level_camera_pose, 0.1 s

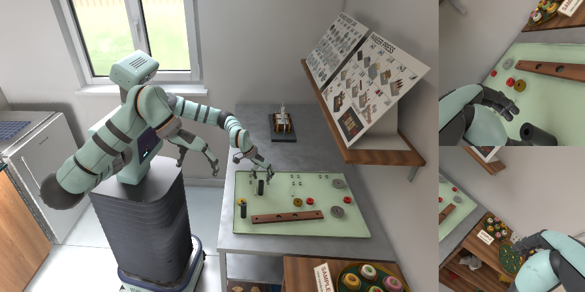R -76 437 541, 0 100 0, 96 0 -28, 81, tips 13 -10 103, 18 89 104, 3 90 105. L 147 773 871, 0 100 0, -97 0 26, 38, tips 13 -14 104, 20 -65 106, 6 -65 106. Base. Camera 874, -2 57 82, 100 4 0
R481609385500600500596500472081t500500500i500500500m500500500 L537693468500600500403500526038t500500500i500500500m500500500 B500500500

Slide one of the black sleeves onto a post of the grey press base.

L537695468500600500403500526038
